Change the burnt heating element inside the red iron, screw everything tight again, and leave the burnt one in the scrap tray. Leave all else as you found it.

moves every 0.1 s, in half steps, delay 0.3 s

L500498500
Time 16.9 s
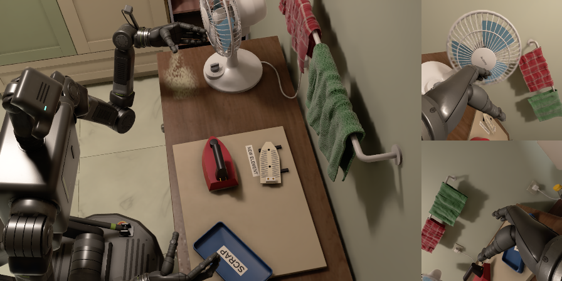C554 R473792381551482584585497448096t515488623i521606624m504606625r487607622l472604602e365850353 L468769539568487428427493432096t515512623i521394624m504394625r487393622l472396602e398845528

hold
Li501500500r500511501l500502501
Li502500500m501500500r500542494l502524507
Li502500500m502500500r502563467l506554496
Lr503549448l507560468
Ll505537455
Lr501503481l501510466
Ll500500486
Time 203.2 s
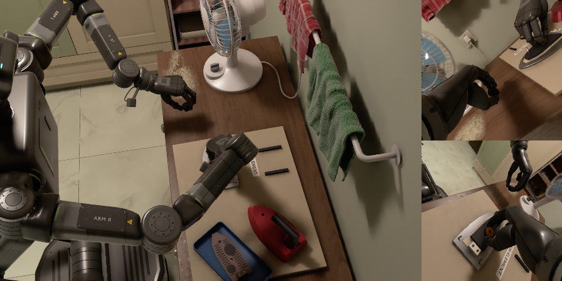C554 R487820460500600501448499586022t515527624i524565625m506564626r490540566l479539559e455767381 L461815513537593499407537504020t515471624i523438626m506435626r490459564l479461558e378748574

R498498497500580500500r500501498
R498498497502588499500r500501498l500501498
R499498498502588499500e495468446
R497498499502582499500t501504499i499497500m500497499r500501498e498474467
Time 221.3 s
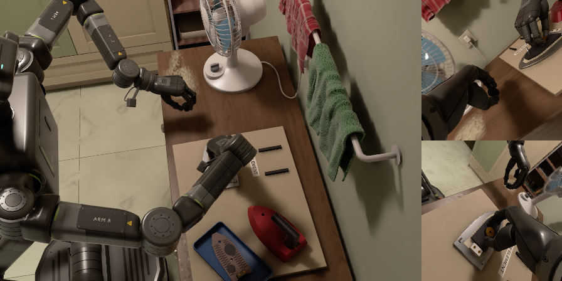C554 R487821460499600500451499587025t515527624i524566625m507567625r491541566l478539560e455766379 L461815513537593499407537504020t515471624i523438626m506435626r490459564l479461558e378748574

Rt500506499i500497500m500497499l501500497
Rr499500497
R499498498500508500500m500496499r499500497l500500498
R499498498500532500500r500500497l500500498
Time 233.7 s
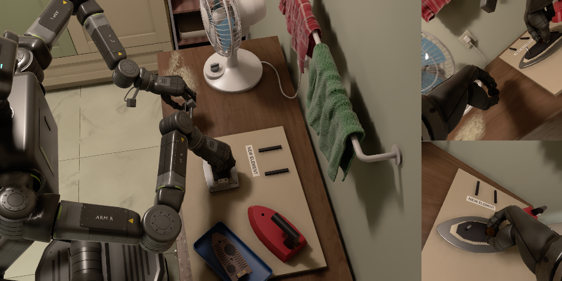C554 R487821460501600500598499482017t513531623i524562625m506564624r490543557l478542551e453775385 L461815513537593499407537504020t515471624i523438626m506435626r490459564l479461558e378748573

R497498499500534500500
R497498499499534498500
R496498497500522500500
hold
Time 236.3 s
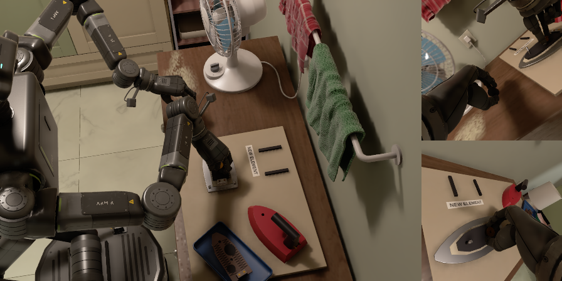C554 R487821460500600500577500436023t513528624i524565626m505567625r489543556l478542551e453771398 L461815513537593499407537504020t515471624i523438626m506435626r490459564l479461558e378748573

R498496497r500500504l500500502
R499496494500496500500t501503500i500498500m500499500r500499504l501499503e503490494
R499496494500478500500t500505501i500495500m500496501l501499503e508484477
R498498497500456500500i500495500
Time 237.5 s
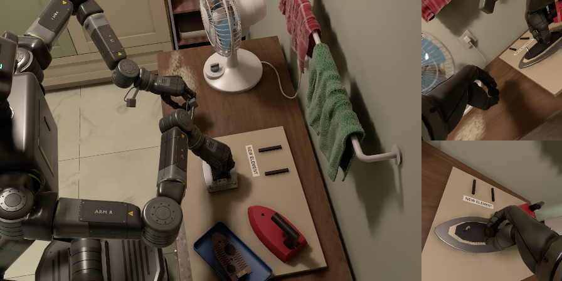C554 R487821459501600500597499475022t515528625i524564626m506564626r490540566l479539560e455768386 L461815513537593499407537504020t515471624i523438626m506435626r490459564l479461558e378748573

R497500499500558500500t503528491i498488496m500490495l501500497
R498500497500558500500t503523492i498490497r500500497e494504551
R498500497500540500500t506524491i498489496m499487494r500500497l501501498
Rt508526490i497488495m499485493l501501498
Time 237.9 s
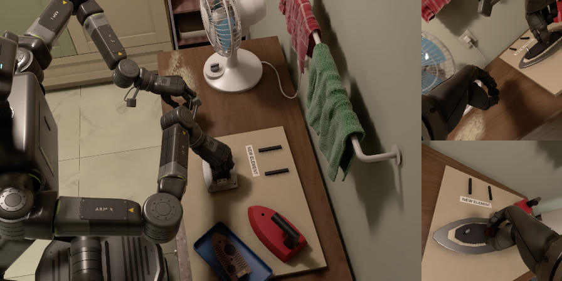C554 R487821459500600500592500462018t514529624i524562625m506563625r490540565l478539558e455768390 L461815513537593499407537504020t515471624i523438626m506435626r490459564l479461558e378748573

Rt510529488i497486494m499484492r500500497l500500498
Ri497486495l500500498
Rt510529488m499484493r500501497l500500498
Rt510529488l500501498
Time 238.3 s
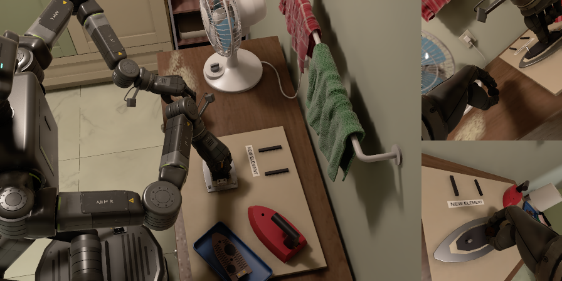C554 R487821460500600500578500438016t511531624i525561625m506563625r490540561l479540555e454768397 L461815513537593499407537504020t515471624i523438626m506435626r490459564l479461558e378748573

hold
R500498496t506517495i497492498m500491497
R500496496t500502500i500499500m500499500r500499501l500499501
Rt500499500i500501500m500501500
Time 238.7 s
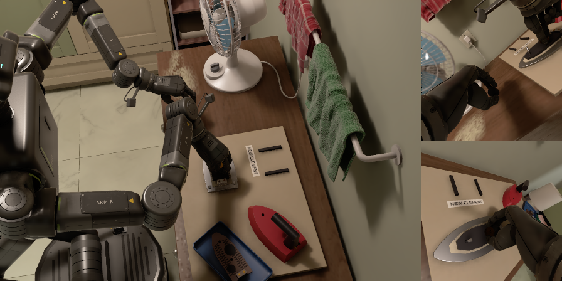C554 R487821460500600500579500438015t512532624i525561625m505563625r490541558l478540552e454768397 L461815513537593499407537504020t515471624i523438626m506435626r490459564l479461558e378748573

Rt500499500i500502500m500502500
Rt501499499m500502499
Rt501499500i500502500m500503500
Rt502493499i500509499m501508500r500500502l501500502
Rt503491500i499510499r500500503l500500503
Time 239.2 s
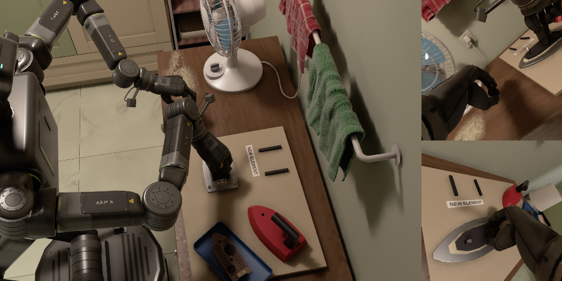C554 R487821459500600500578500438021t511528624i525563625m505564625r490540559l478540553e454768397 L461815513537593499407537504020t515471624i523438626m506435626r490459564l479461558e378748573

Rt502494500i499507500r500500503l500500503
R497496499l500500503
R499482498t501500501m500501501r500500502e504478500
R501466497501498497500i499500500m500501500r500500502e510460497
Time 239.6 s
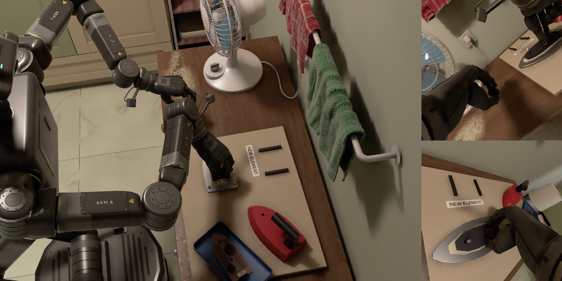C554 R487821459500600500578500438036t514521624i525572625m506572625r490540561l478540555e454768397 L461815513537593499407537504020t515471624i523438626m506435626r490459564l479461558e378748573

R511452482502486495500r500500502l501500502e514452476
R520450466500474491500r500500502
R537448443499460487500
R547452428502450483500r500501501
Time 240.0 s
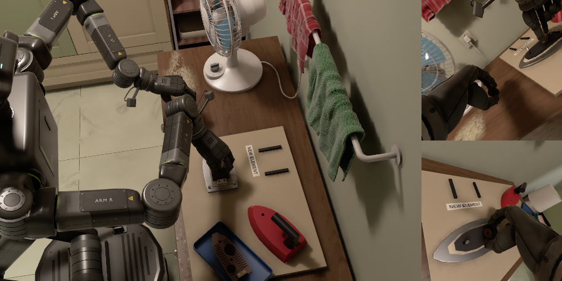C554 R487817459501600500579499439038t515520625i524573625m506573625r490539564l478539558e455764397 L461815513537593499407537504020t515471624i523438626m506435626r490459564l479461558e378748573

R554456417501444481500r500501501
R557462413500444479500
R557466413500444479500
R558470415502444478500
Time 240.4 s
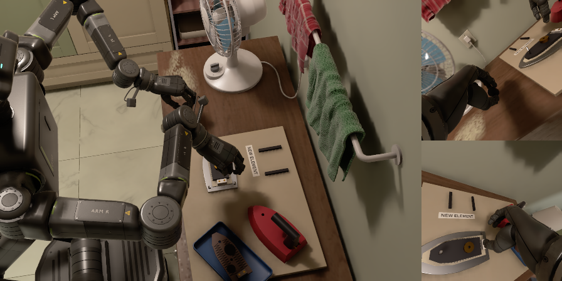C554 R496807448510599502593491464038t515520625i523573625m506573625r490540565l479539559e457757380 L461815513537593498407537504020t515471624i523438626m506435626r490459564l479461558e378748573

R558472412502444478500
R560476411501444481500
R562478410501442481500e443482406
R561480413501444481500
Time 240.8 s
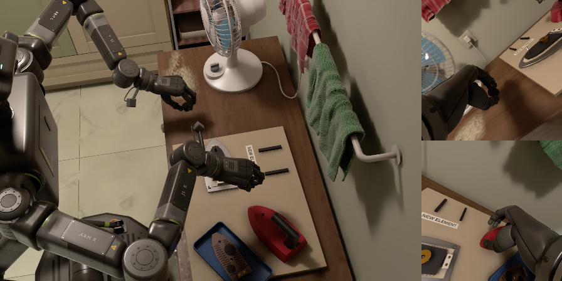C554 R508801431522597508597477502038t515520625i523573625m506573625r490540566l479539559e451753353 L461815513537593499407537504020t515471624i523438626m506435626r490459564l479461558e378748574

R553486422502452483500
R542490440504462486500
R534494451502468487500
R529496458500476488500
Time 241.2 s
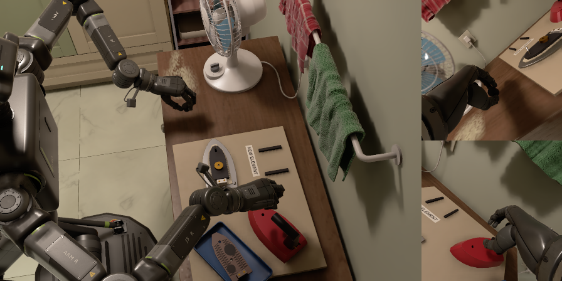C554 R520797414529594518586466539038t515520625i523573625m506573625r490540566l479539559e440750334 L461815512537593499407537504020t515471624i523438626m506435626r490459564l479461558e378748574

R524500466500480491500e496494497
R517504477501486493500e500512500
R508504489
hold
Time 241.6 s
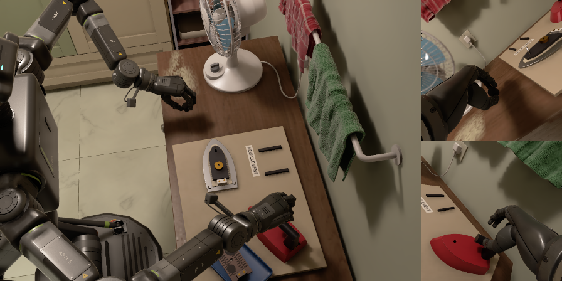C554 R527797405532591526573459554038t515520625i523573625m506573625r490540566l479539559e436745330 L461815512537593499407537504020t515471624i523438626m506435626r490459564l479461558e378748574

R497496499
hold
hold
hold
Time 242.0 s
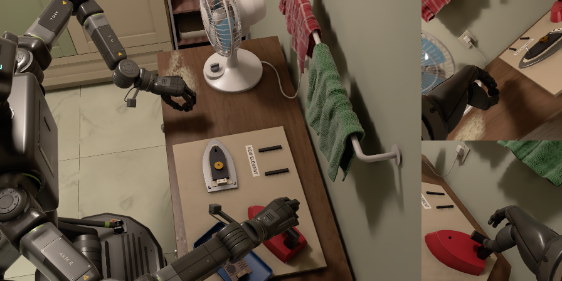C554 R529798403533590528570457558038t515520625i523573625m506573625r490540566l479539559e436747330 L461815512537593499407537504020t515471624i523438626m506435626r490459564l479461558e378748573

hold
hold
R497498502
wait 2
R498496501
hold
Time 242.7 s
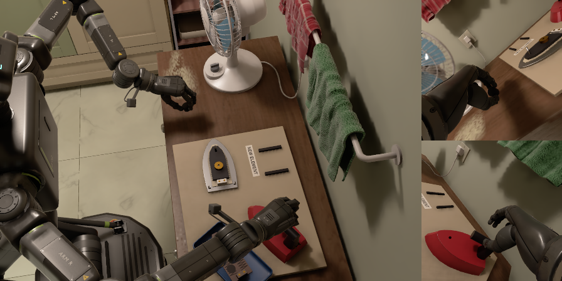C554 R529798403533590527570457558038t515520625i523573625m506573625r490540566l479539559e436747330 L461815512537593499407537504020t515471624i523438626m506435626r490459564l479461558e378748573

hold
R497512499
R497524499
R497534499
R500532500t500504499i500498500m500498500
R498526501t500506499i500496500m500496500
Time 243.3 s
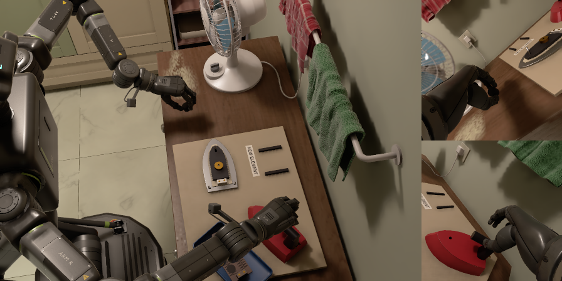C554 R529798403533590527570457558038t515520625i523573625m506573625r490540566l479539559e436747330 L461815512537593499407537504020t515471624i523438626m506435626r490459564l479461558e378748573

R498520501t500505500m500496500
Rt500503500i500496500m500496500
R497502499t500503500i500496500m500496500
Rt500504500i500496500m500496500
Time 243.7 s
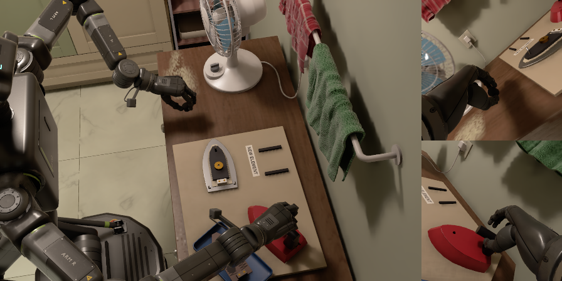C554 R529805403533590527570457558033t515523624i523571625m506572625r490540566l479539559e437750331 L461815512537593499407537504020t515471624i523438626m506435626r490459564l479461558e378748573

Rt500499500i500496500m500496500
Ri500496500m500496500
Ri500496500m501500500
Ri500496500m500501500
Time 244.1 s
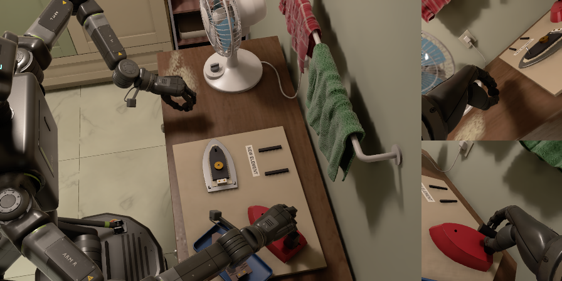C554 R529806403533590527570457558025t515527624i523566625m506566625r490540566l479539559e437751331 L461815512537593499407537504020t515471624i523438626m506435626r490459564l479461558e378748573

Rt500504499i500499499m500498499
Rt501511498i499497499m500495499r500500498l500500498
R498488501t501517496i499494498m500492498r500500497
R497472502t501517496i499492498m500493498r500500497l501500497
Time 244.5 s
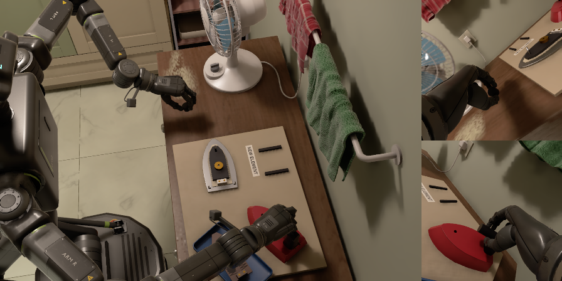C554 R529806403533590527570457558024t515525624i524563626m506565625r490540566l479539559e437751331 L461815512537593499407537504020t515471624i523438626m506435626r490459564l479461558e378748573

R491462509500502500500i499491498m499492497r500500497
R481464520500506500500i499491497m499491496r500500497l501501498
R474468528500508500500r500500497l500500498
R474472531500508500500t502517495r500500497l500500498
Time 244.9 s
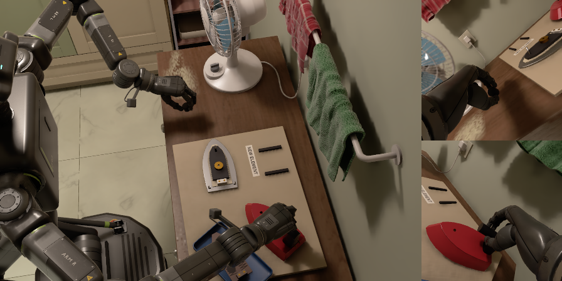C554 R529804403533590527570457558020t515528624i524562625m507563625r490540563l479540557e437750331 L461815512537593499407537504020t515471624i523438626m506435626r490459564l479461558e378748573

R470474537500512500500
R454470558500518500500i499493498m500493497r500501497l500501498
R439468575500522500500
R430466588502526499500e523524528
